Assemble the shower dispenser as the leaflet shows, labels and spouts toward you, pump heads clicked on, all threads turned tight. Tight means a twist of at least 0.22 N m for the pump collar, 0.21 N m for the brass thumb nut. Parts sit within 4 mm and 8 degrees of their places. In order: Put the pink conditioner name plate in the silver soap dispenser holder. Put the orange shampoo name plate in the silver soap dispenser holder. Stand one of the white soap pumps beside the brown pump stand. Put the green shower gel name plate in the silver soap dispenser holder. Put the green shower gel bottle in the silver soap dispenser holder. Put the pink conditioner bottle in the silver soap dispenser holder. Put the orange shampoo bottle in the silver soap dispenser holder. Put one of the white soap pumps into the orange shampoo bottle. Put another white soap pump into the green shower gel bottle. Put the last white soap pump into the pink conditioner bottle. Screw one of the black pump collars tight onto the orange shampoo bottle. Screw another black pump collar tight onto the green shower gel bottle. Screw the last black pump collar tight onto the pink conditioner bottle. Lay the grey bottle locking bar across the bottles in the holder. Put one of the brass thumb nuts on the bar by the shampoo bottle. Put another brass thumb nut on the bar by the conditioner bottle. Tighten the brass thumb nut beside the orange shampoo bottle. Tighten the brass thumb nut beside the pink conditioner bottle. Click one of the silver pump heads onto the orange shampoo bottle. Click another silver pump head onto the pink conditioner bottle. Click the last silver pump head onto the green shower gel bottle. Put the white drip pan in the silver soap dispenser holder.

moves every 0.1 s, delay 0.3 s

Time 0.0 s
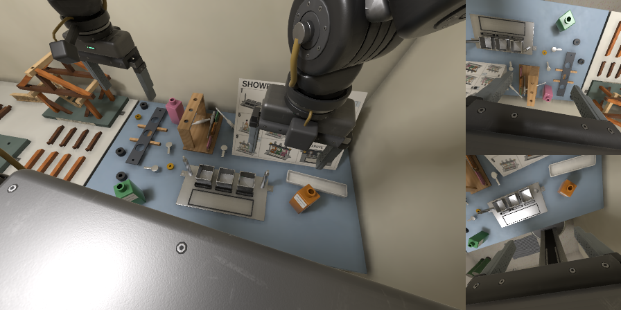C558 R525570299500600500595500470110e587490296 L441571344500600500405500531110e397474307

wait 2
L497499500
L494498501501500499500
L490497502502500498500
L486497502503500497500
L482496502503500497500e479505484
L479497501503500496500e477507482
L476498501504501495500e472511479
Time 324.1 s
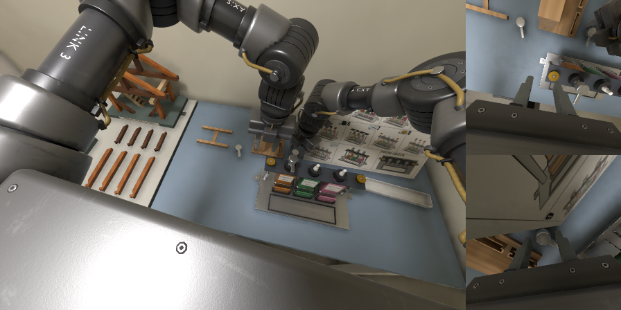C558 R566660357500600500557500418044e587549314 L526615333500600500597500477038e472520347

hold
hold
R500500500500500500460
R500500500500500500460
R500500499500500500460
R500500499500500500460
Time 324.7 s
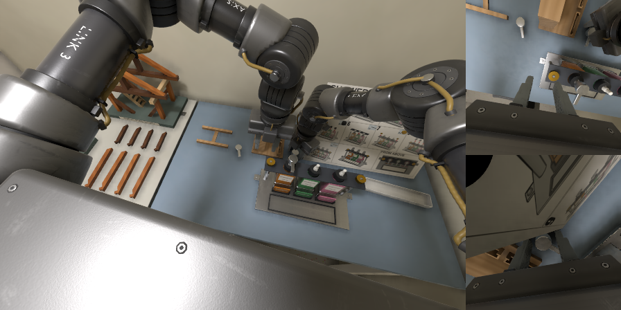C558 R566663357500600500557500418044e587552314 L526615333500600500597500477038e472520347

hold
hold
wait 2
R500483500 L493505511499493499506
R501464500 L486510524498485498500
R507449499500501500500 L478515535497478497500
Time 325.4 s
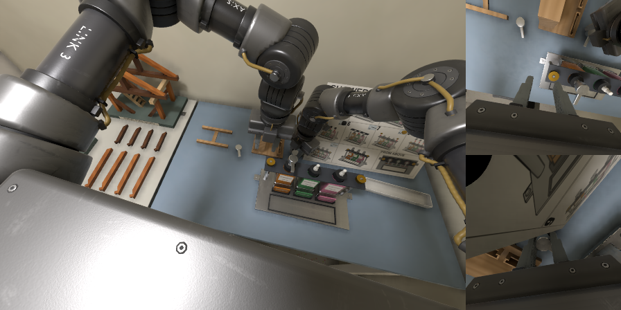C558 R566663357500600500557500418026e587552314 L526615333500600500597500477038e472520347

R515443495 L474518541496473496500
R532447490499501500500 L472521544495471496500
R546455485499502500500 L473525544494470497500
R553463479 L478534536494470498500e473530507
R551466472 L484545527494470498500e482536504
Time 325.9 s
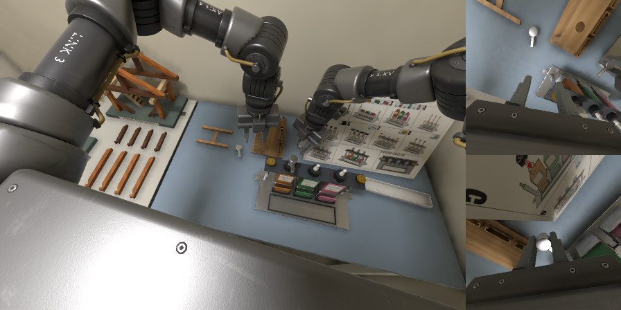C558 R569645356500600501556501417025e593536312 L518620346504600496600496506044e460527352

R532466460499501500500e545474466 L491552515494471499500
R510466448499502500500e540478465 L496554506494472499500
R493467445e528476469 L500546501495478499500
R485472446e518475474 L500536499496484499500
R485483456499501500500e509485484 L501519499498492499500
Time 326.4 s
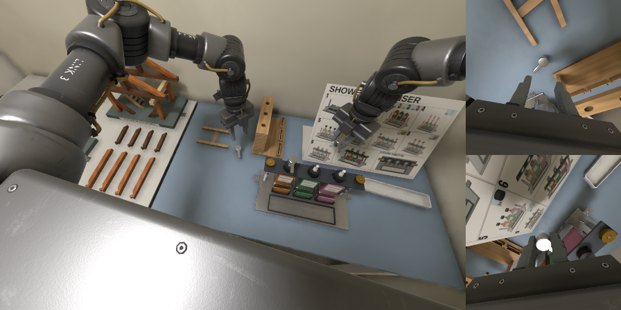C558 R591625343500600500554501416025e615519297 L508641363512599489582497557044e447545356

R489493469e509497490 L501507499500497500500
R494499484e506503496
hold
R500500500
hold
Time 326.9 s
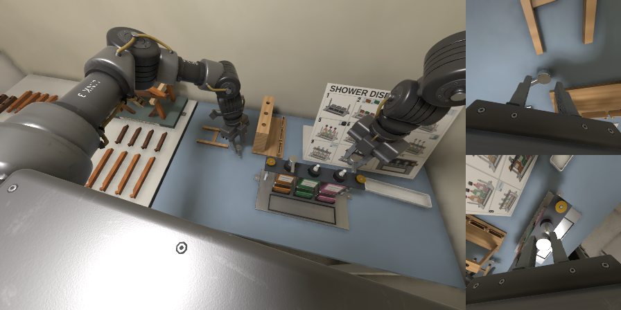C558 R586613319500600500553500415025e626510285 L508656363516598486565500576044e447558355

hold
hold
R500507500 L500509500
R500515500501499499500 L500517500500500499500
R500518500 L500519500
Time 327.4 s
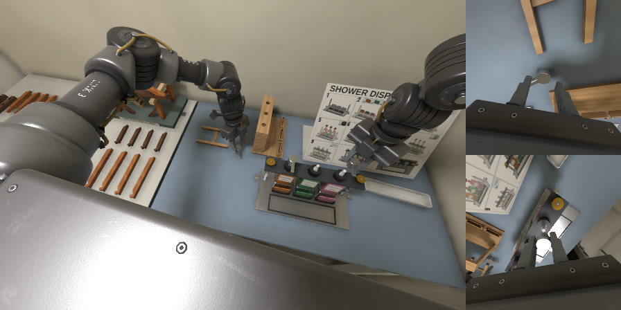C558 R586613317500600500552500415025e626511285 L508656363515598486565500576044e447558355

R499516500 L499514500
R499512500 L500507500
R500511499 L500502499
R500507499
hold
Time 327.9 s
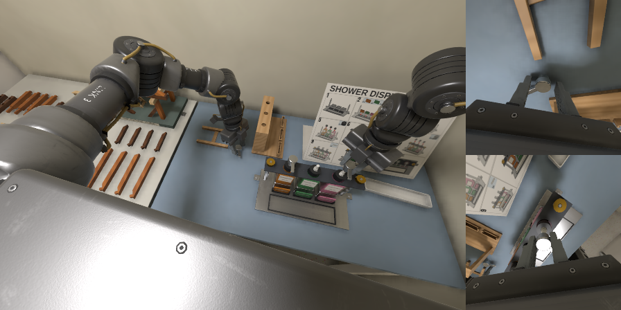C558 R585619317501600500553500415025e626515287 L508663363516598486565500576044e448562354

L500501501
hold
hold
hold
L501499501
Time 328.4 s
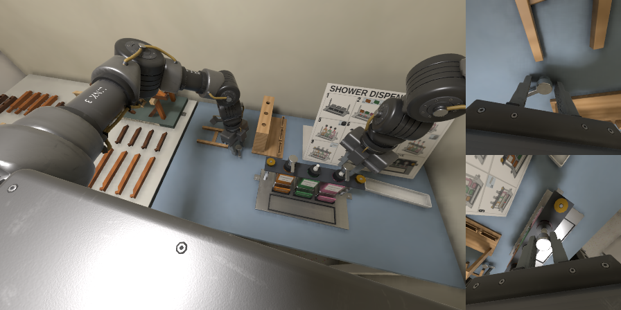C558 R586621318501600501553500415025e626517288 L508663363516598486565499576044e448563354

hold
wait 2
R501498499
R501490499
R500480500 L501500500
R499477500
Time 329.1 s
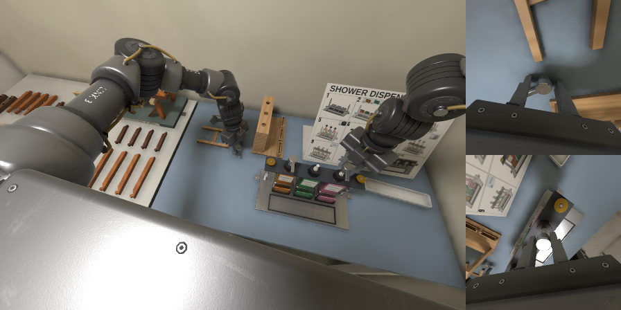C558 R585621318501600501553500415025e626517288 L508663363516598486565499576044e448563354

R499484500
R500494500
hold
hold
hold
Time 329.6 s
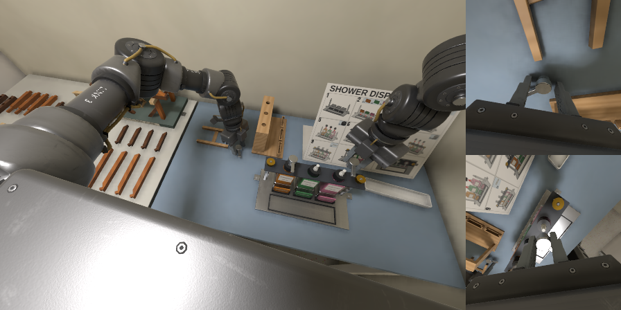C558 R585613318501600501553500415025e626511285 L509663363516598486565499576044e448563354

hold
R499499499
R499500499
hold
hold
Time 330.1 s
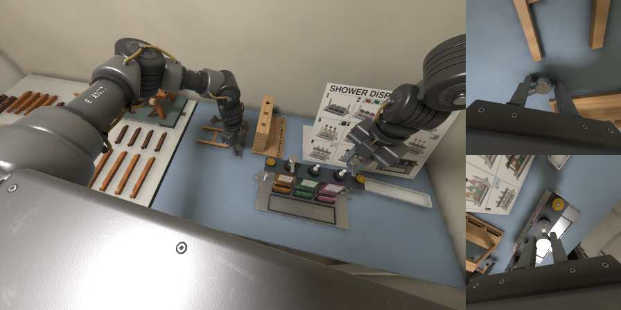C558 R586613318501600501553500415025e626511285 L508663363516598486565500576044e448563354

hold
L500500500500500500460
L500500500500500500460
L500500500500500500460
L500500500500500500460
L500500500500500500471
hold
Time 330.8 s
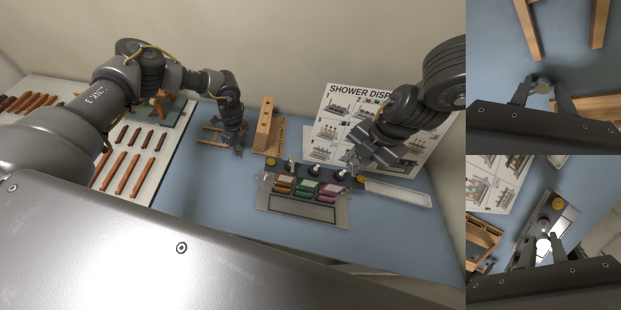C558 R585613317501600501553500415025e626511285 L508663363516598486565500576036e448563354

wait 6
L499500499
hold
hold
hold
R500500500500494501500
R500501500499489501500
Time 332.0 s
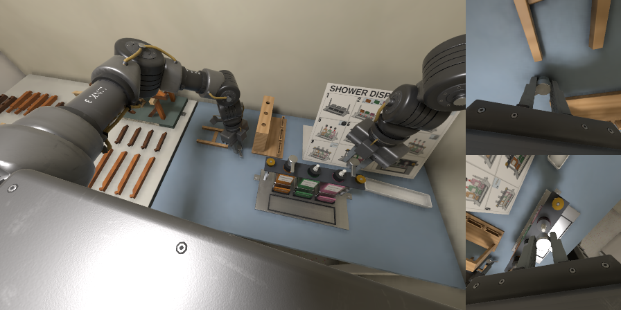C558 R585613317501600501553500415025e626511285 L508663363516598486565500576025e448563354

R501507500499491500500
R500514500e498507506
R500517500e499509506
R500515500e500510505
R501510499e502508502
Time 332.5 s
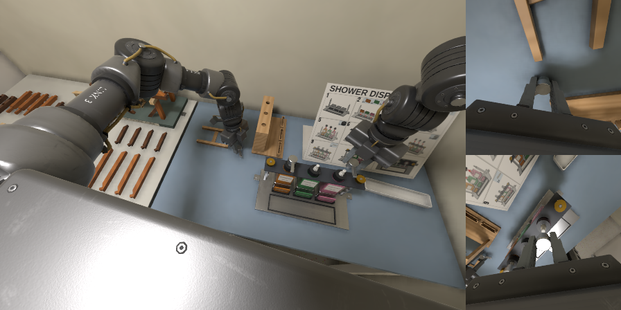C558 R586615317500600500562500422025e626512285 L508663363516598486565500576025e448563354

R501507499e503504500
R501503500e501502500 L500500500
R500501502e499500501
R499501502
R498501501
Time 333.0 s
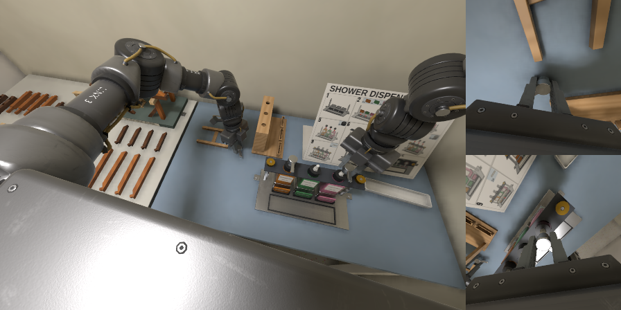C558 R586621317500600500562500422025e626516288 L508663363516598486565500576025e448563354

R498500499
R498500498
R499500498
R500500498
R501500498
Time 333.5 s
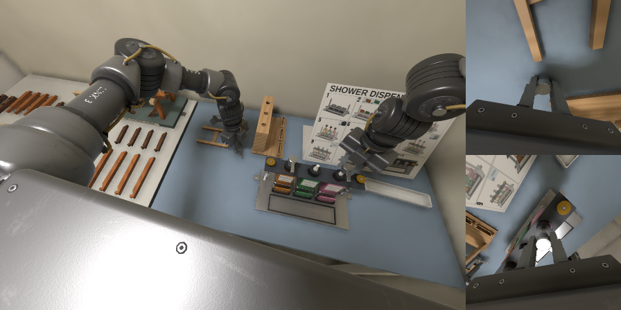C558 R585622318500600500562500422025e626517288 L508663363516598486565500576025e448563354

R501501498
R500502500
R500503500
R500503500
R500503500
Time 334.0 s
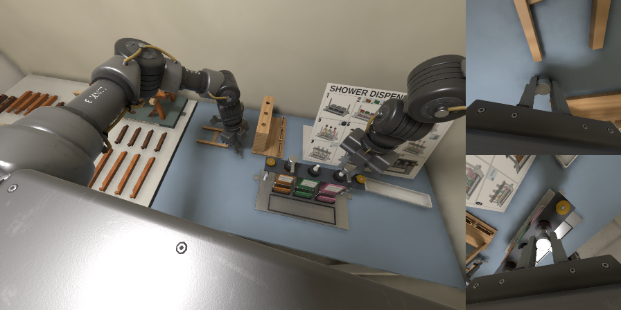C558 R585622317500600500562500422025e626517288 L508663363516598486565500576025e448563354

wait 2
R500506500
R500510500
R500514499
R500515499
R500515499
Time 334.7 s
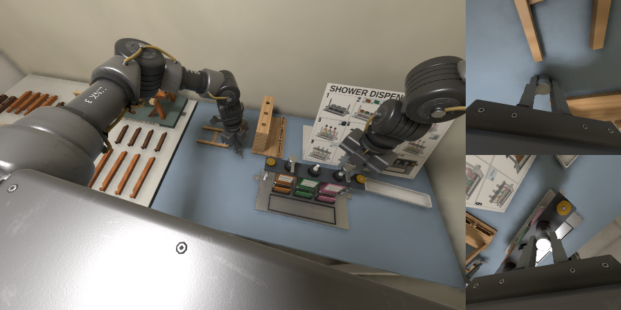C558 R585623318500600500562500422025e626517288 L508663363516598486565500576025e448563354

hold
hold
R500508499
R500504499
R500501499
R500499499
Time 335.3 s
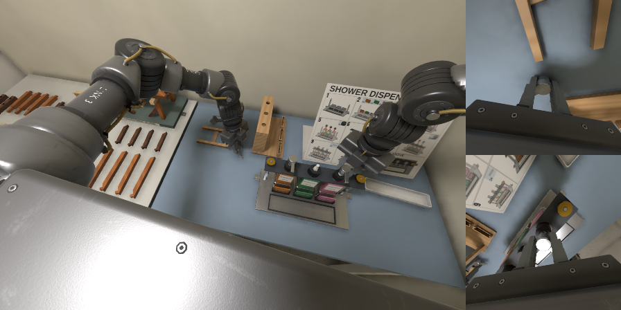C558 R586624318501600501562500422025e626519290 L508663363516598487565499576025e448563355

R500498499
hold
hold
R500498500500500500538 L500484500
L500466500
L500449500500502500500
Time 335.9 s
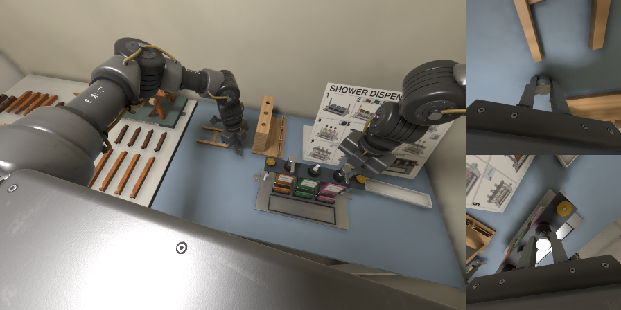C558 R585624317500600500562500422025e626519289 L508663363516598486565500576025e448563354

R502499501 L501442497499505500500e495459505
R514499508500505500500 L509438493500506501500
R529499517500510500500 L519441487500506501500
R544498526500514500500 L531447479499506500500
R553497532501517500500 L539454474499506500500
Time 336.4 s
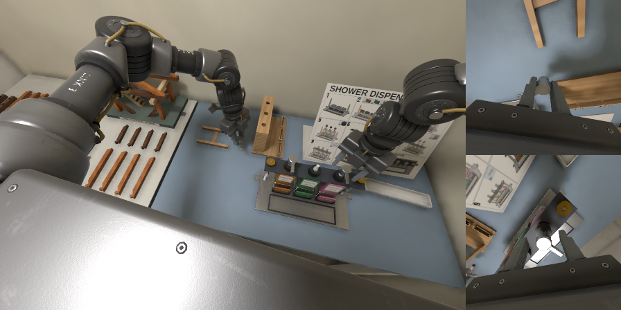C558 R586624318500600500562500422063e626519288 L509645363516598486568499574025e444550356

R557496535501519500500e511512493 L543460470500506501500
R558498533500519500500 L544463469500506500500
R560506521500519500500 L547469467500506500500
R560516506500519499500 L549478466499505500500e548484484
R556527488500520499500 L553489463500506500500
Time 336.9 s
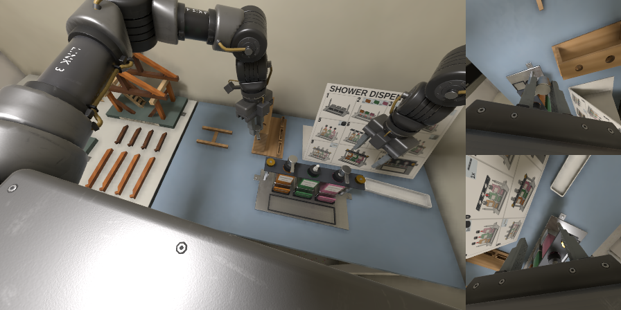C558 R608622331500600500540500408063e632521284 L524618352514598485575500566025e456534354

R550534474501519499500 L554497463500506500500
R546539465501519500500 L553504462500506500500
R542539464501519500500e526531467 L548507466500505499500
R541538464500519499500e523532469 L537511473500504499500
R539536466500518499500e516528473 L524512483
